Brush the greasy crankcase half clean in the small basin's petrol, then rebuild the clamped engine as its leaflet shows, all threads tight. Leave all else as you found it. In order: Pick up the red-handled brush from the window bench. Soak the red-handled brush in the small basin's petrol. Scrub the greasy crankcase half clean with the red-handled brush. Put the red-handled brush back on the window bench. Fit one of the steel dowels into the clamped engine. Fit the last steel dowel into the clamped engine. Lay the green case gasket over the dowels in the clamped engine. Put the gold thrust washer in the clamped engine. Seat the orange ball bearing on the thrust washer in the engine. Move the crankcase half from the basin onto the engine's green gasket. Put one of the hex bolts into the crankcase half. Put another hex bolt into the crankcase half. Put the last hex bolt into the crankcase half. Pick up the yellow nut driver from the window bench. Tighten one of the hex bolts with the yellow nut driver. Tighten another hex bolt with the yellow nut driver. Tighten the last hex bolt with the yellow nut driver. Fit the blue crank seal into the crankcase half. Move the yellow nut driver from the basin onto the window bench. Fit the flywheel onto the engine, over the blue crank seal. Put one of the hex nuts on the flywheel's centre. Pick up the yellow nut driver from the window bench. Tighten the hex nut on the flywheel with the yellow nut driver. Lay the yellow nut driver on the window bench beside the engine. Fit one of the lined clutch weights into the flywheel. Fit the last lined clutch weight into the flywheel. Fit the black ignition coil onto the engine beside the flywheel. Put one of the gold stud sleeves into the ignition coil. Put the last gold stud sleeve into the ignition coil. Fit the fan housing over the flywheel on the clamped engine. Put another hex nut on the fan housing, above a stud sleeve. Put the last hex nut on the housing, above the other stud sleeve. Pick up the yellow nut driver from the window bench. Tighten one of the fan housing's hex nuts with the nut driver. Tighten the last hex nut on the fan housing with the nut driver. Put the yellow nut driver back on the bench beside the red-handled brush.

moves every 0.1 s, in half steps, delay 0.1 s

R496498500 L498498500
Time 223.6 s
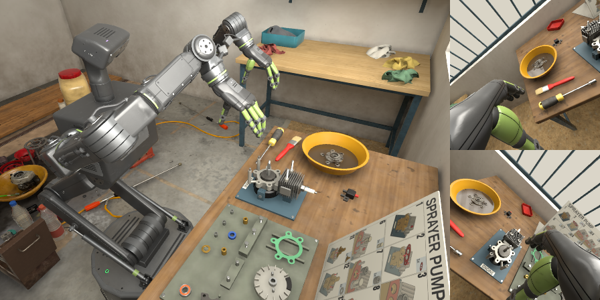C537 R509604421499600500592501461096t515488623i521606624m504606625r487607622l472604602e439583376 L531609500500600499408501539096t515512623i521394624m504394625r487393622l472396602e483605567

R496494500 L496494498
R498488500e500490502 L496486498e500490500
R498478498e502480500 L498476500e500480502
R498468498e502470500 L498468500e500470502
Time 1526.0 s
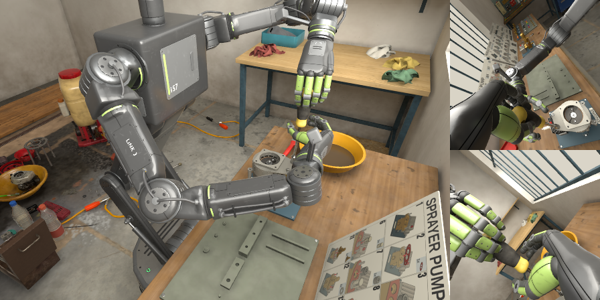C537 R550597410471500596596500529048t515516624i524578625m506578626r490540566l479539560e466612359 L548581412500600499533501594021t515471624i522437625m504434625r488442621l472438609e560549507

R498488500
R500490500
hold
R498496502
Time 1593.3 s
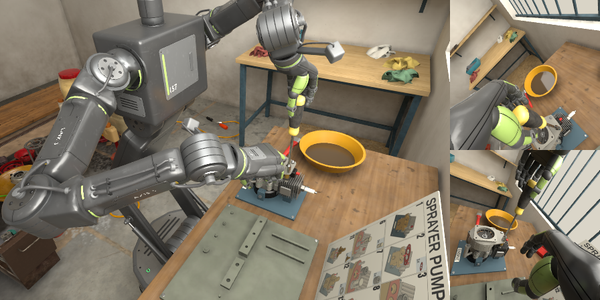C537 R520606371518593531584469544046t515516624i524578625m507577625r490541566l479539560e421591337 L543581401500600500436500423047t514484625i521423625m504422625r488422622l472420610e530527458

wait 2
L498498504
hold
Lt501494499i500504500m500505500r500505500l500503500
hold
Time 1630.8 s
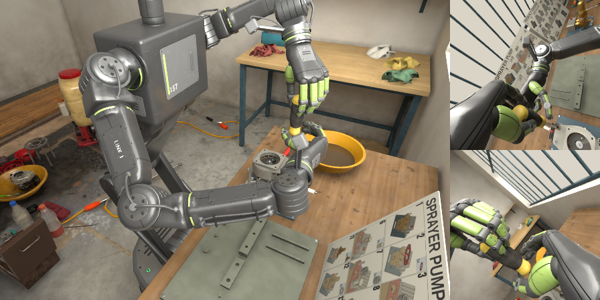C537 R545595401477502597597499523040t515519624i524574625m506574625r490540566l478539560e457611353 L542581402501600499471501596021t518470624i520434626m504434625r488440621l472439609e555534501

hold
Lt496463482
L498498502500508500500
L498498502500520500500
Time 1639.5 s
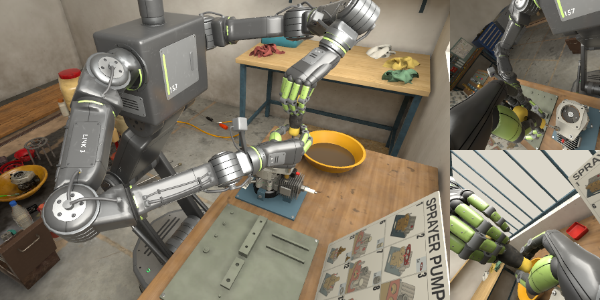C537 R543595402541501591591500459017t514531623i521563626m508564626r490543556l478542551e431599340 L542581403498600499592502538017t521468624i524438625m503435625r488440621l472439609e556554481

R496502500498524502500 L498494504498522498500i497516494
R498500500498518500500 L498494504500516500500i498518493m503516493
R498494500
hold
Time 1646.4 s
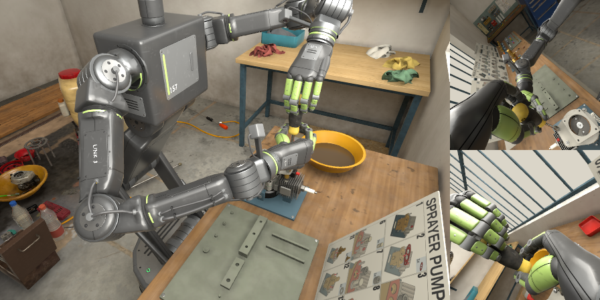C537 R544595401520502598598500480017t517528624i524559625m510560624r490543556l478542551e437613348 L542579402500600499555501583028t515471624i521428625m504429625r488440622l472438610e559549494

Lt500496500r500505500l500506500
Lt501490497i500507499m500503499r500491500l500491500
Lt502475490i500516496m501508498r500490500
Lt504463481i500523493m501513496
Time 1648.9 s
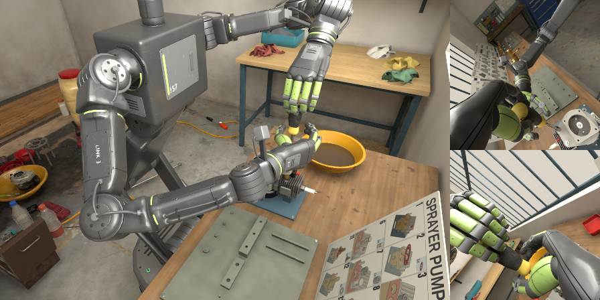C537 R544595401512502599599500488045t515517624i524576626m507577625r490540566l479539559e439614349 L542580402500600499555501583022t516467624i522429625m504429625r488435622l472433609e559549494

R504496502500472500500
R504498502500472500500 L498498504
R502498502500472500500
R502496502500472500500
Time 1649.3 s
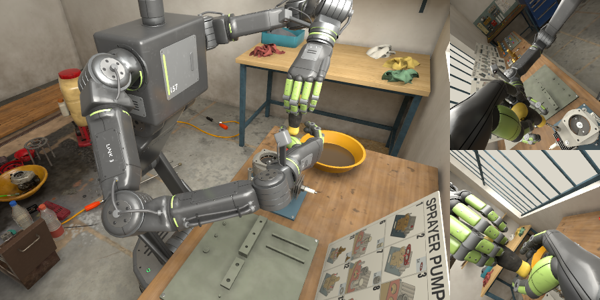C537 R544595401490502600600499510045t515517624i524576626m507577625r490540566l479539560e449614351 L542580402500600499555501583022t516467624i522429625m504429625r488435622l472433609e559549494

R502496502500476500500
hold
hold
R498498502
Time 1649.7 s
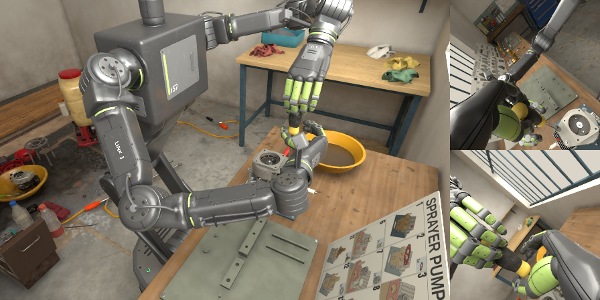C537 R544595401477502597597499523045t515517624i524576626m507577625r490540566l479539560e457612353 L542580402500600499555501583022t516467624i522429625m504429625r488435622l472433609e559549494

hold
R498500502
R498502504
R495502506
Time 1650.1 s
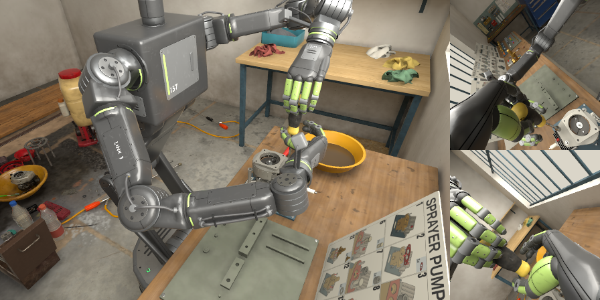C537 R544595401477502597597499523045t515517624i524576626m507577625r490540566l479539560e457612353 L542580402500600499555501583022t516467624i522429625m504429625r488435622l472433609e559549494

hold
R498500502
hold
hold
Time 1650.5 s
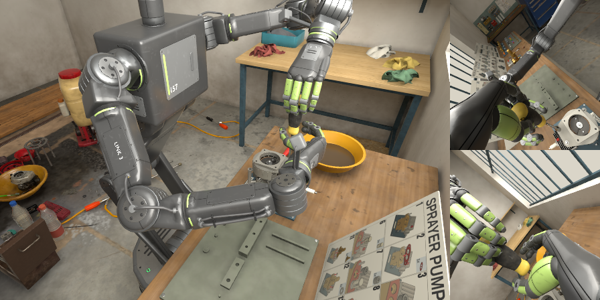C537 R544596401477502597597499523045t515517624i524576626m507577625r490540566l479539560e457612353 L542580402500600499555501583022t516467624i522429625m504429625r488435622l472433609e559549494

R496494498
R495490491
hold
hold
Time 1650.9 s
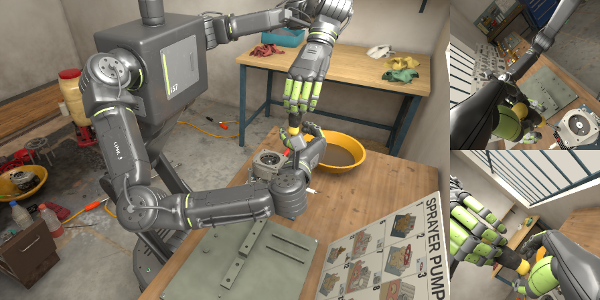C537 R544595400478502597597499523045t515517624i524576626m507577625r490540566l479539560e456612353 L542580402500600499555501583022t516467624i522429625m504429625r488435622l472433609e559549494

R498496502
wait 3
Rt500505500i500494500m500495500
hold
Rt500505500i500493500m500495500
Rt500504500i500493500m500495500
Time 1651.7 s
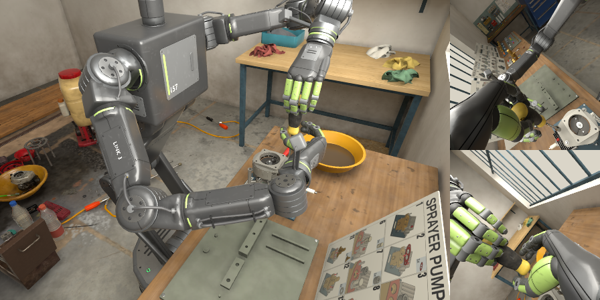C537 R543595400477502597597499523037t515520624i524572626m507573625r490540566l479539560e456612353 L542580402500600499555501583022t516467624i522429625m504429625r488435622l472433609e559549494

Rt500504500i500493500m500495500
Rt500504500i500493500m500494500
Rt500505500i500493500m500494500 Lm501511496
Rt500505500i500499499m500494500
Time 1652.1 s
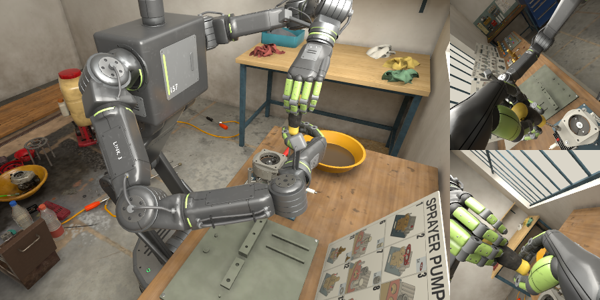C537 R543595400477502597597499523026t515525625i524564626m507567626r490540566l479539560e456612353 L542580402500600499555501583022t516467624i522429625m504429625r488435622l472433609e559549494

Rt500502499i499495498m500499499
Rt500512496i499491497m499495497r500500499l500500499
Rt502523493i498486496m499490495r500500497l501500497
Rt503529490i497483495m499487495
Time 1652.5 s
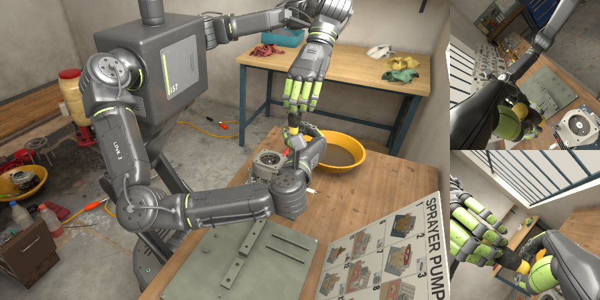C537 R544595400477502597597499523022t515526624i524562626m506564625r490540565l479539559e456612353 L542580402500600499555501583022t516467624i522429625m504429625r488435622l472433609e559549494

Ri497483494r500500497l501501497
Rr500500497l501500497
Rr500500497l500500498
Rr500500497l500500498
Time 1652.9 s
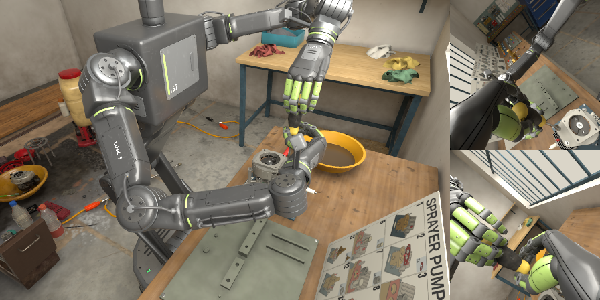C537 R544595400477502597597500523020t516527624i524562626m506563625r490540561l479539555e456612353 L542580402500600499555501583022t516467624i522429625m504429625r488435622l472433609e559549494

hold
Rt502528490r500501497l500501498
hold
hold
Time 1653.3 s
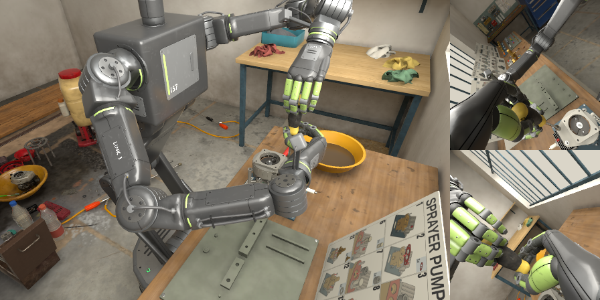C537 R544595400477502597597500523020t515527624i524562626m506563625r490541558l479540553e456612353 L542580402500600499555501583022t516467624i522429625m504429625r488435622l472433609e559549494

Rr499501499l500501499
hold
hold
Rr500501499l500501499
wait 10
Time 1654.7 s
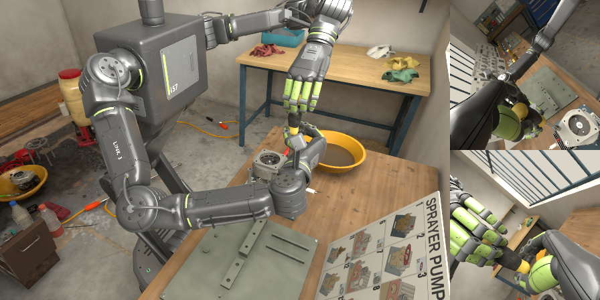C537 R544595400477502597597500523020t515527624i524562626m506563625r490542556l478542551e456612353 L542580402500600499555501583022t516467624i522429625m504430625r488435622l472433609e559549494

hold
Lt501476490m501512496
hold
hold
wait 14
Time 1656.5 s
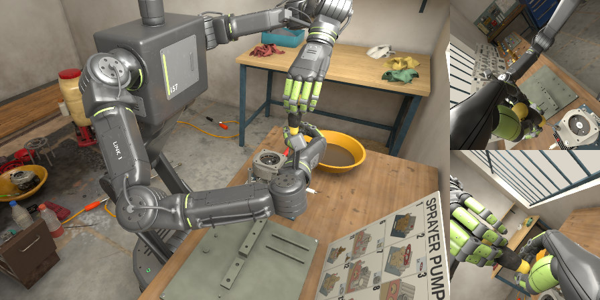C537 R544595400478502597597500522020t515527624i524562626m506563625r490542556l478542551e456612353 L542580402500600499555501583022t516467624i522429625m505430625r488435622l472433609e559549494

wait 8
Ri497482493m500489495r500501500
hold
hold
Lt501476491i498517496m500511496
R498498502500498498500 Lt500489497i499508499m500505499
Lt500501500i501500500m500499500
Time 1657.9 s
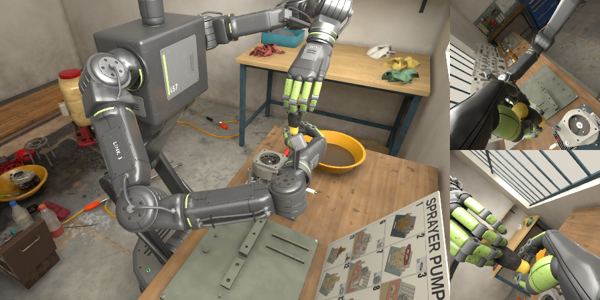C537 R544595400478502597597500522020t516527624i525562626m507563625r490543556l478542551e456612353 L542580402500600499555501583022t516467624i521429625m504429625r488435622l472433609e559549494

Lt500502500i501498500m500497500r500497500l500497500
Lt500504500i500496500m500496500r500495500l500495500
Lt499515500i499491500m500491500r500488500l500487500
Li499490499m500493500
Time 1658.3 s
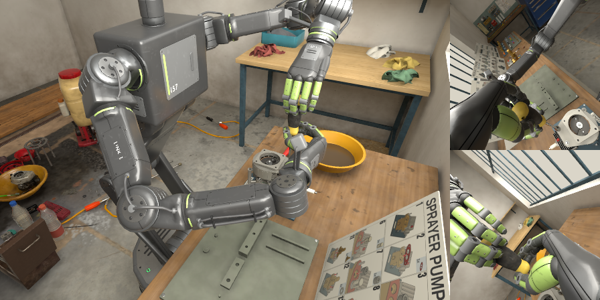C537 R544595400477502597597499523020t516527624i525561626m507563625r490543556l478542551e457612353 L542580402500600499555501583028t517469624i522426626m504427625r488434622l472432609e559549494

Lt499510500i500496499m500499500r500493500
Li500504500
hold
hold
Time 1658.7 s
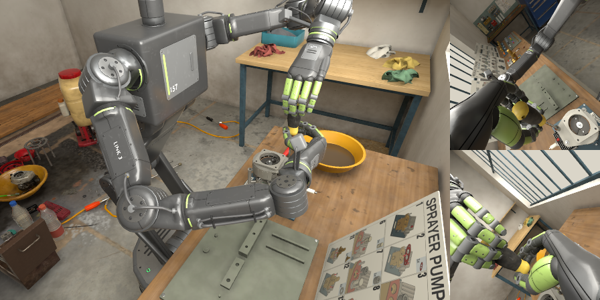C537 R543595400477502597597499523020t515527624i525561626m507563625r490543556l478542551e457612353 L542580402500600499555501583048t515483624i521419625m504422625r488422622l472420609e559549494

R502496504498494502500
R506496505496488504500
R508496505496486504500
R506498505498488504500
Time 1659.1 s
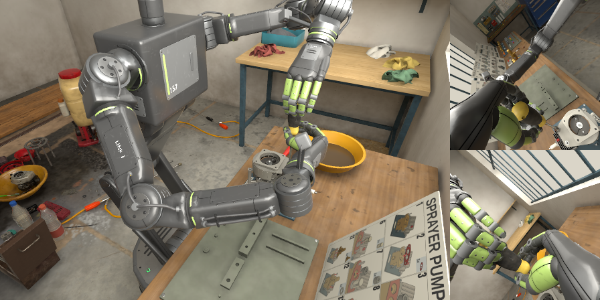C537 R544595400472503596596501528020t515527624i525561626m507563625r490543556l478542551e460610353 L542580402500600499555501583046t515484624i521423626m504422625r488422622l472420609e559549494

R502496504
R500496504
Rt504529489i495482493
R498498502500498500500
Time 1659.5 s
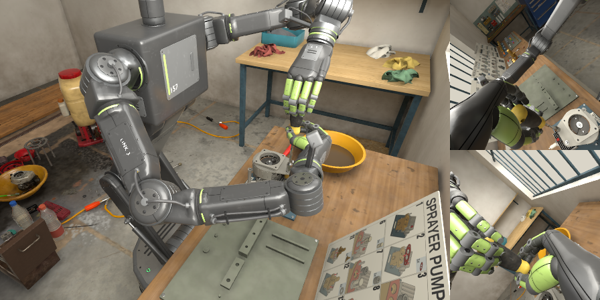C537 R545595400467503594594503533020t515527624i525561626m507563625r490543556l478542551e463609354 L542580402500600499555501583046t515484624i521423626m504422625r488422622l472420609e559549494

hold
hold
R498498504
R495498506
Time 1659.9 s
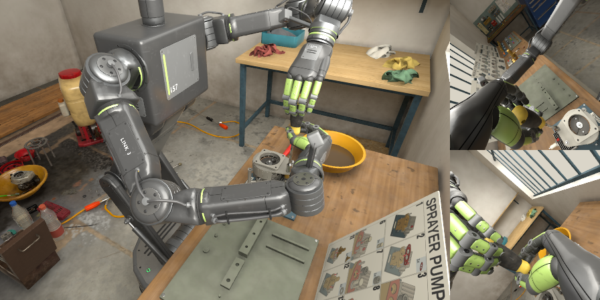C537 R545595400466503594594503534020t515527624i523562626m507563625r490543556l478542551e464608354 L542580402500600499555501583046t515484624i521423626m504422625r488422622l472420609e559549494

hold
hold
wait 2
R498496500
hold
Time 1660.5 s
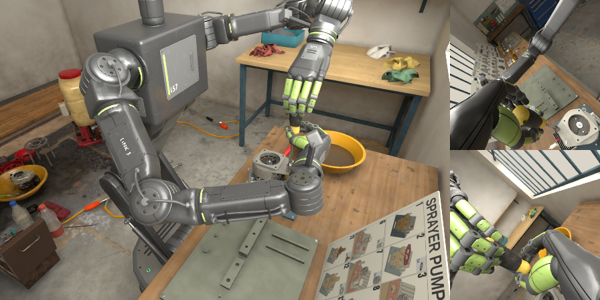C537 R545595401466503594594503534020t515527624i523562626m507563625r490543556l478542551e463609354 L542580402500600499555501583046t515484624i521423626m504422625r488422622l472420609e559549494

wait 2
R498496504
Ri498483493
hold
R500498504
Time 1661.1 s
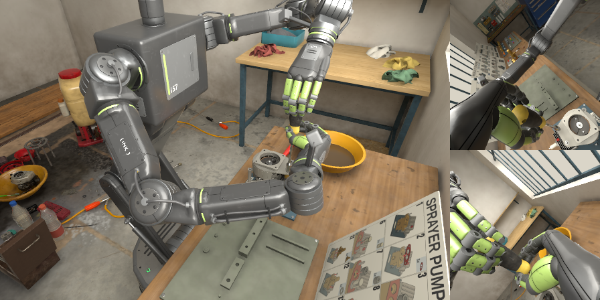C537 R544594401466503594594503534020t515527624i523562626m507563625r490543556l478542551e463608354 L542580402500600499555501583046t515484624i521423626m504422625r488422622l472420609e559549494

hold
hold
R496496500
hold
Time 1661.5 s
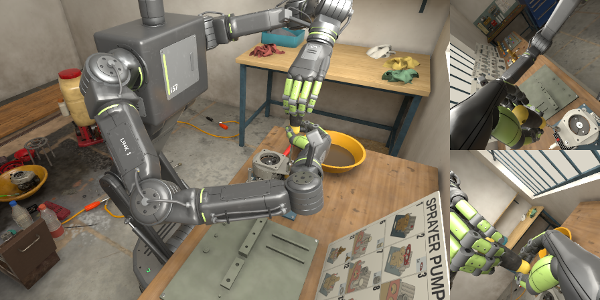C537 R545594401466503594594503534020t515527624i524562626m507563625r490543556l478542551e464609354 L542580402500600499555501583046t515484624i521423626m504422625r488422622l472420609e559549494

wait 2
R498498502
R496498502
hold
R498498502
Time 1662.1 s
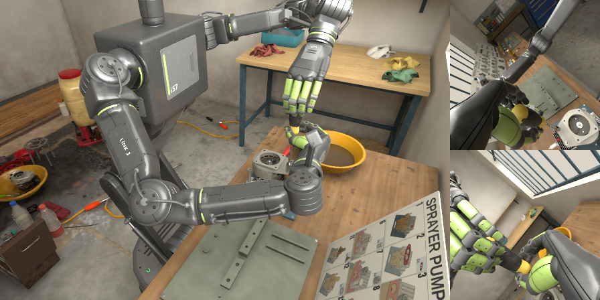C537 R544594400466503594594503534020t515527624i524562626m507563625r490543556l478542551e463609354 L542580402500600499555501583046t515484624i521423626m504422625r488422622l472420609e559549494

R498500502
R498502502
hold
R500502502
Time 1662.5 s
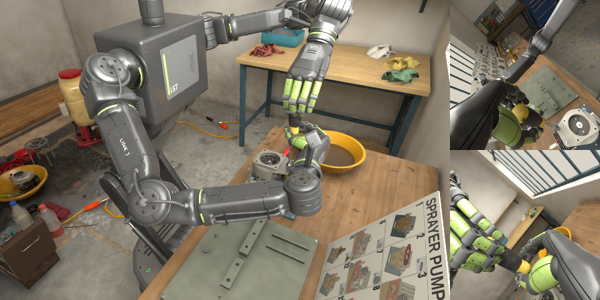C537 R544595400466503594594503534020t515527624i524562626m507563625r490543556l478542551e463609354 L542580402500600499555501583046t515484624i521423626m504422625r488422622l472420609e559549494

Rt505528489
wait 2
R498500502
R498498502
hold
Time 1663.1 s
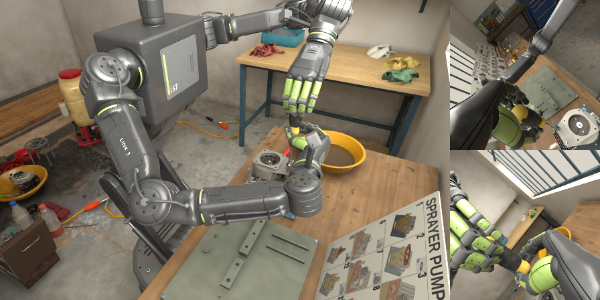C537 R544595400466503594594503534020t515527624i524562626m507563625r490543556l478542551e463609354 L542580402500600499555501583046t515484624i521423626m504422625r488422622l472420609e559549494

hold
hold
R500498502
R500498500
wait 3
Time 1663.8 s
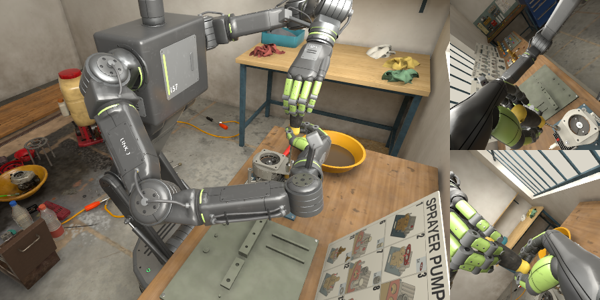C537 R544595400466503594594503534020t515527624i524562626m507563625r490543556l478542551e463609354 L542580402500600499555501583046t515484624i521423626m504422625r488422622l472420609e559549494

R498496504
R498494504
hold
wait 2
R500494502
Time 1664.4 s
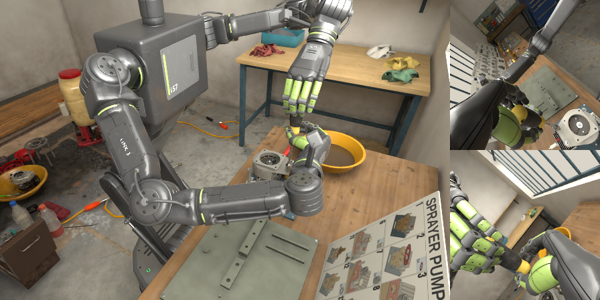C537 R544594400466503594594503534020t515527624i524562626m507563625r490543556l478542551e463609354 L542580402500600499555501583046t515484624i521423626m504422625r488422622l472420609e559549494

R502494504
hold
hold
hold
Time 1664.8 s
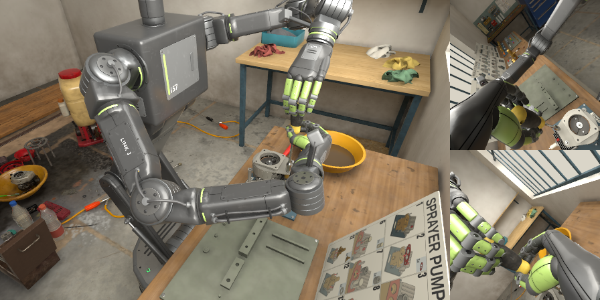C537 R545594400466503594594503534020t515527624i524562626m507563625r490543556l478542551e464608354 L542580402500600499555501583046t515484624i521423626m504422625r488422622l472420609e559549494

hold
hold
R500498502
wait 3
R496498504
R496500504
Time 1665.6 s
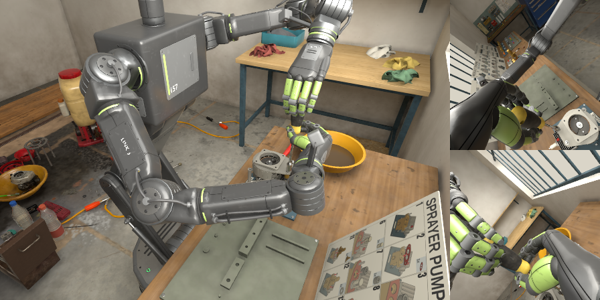C537 R545594400466503594594503534020t515527624i524562626m507563625r490543556l478542551e464608354 L542580402500600499555501583046t515484624i521423626m504422625r488422622l472420609e559549494

hold
hold
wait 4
R498500502
hold
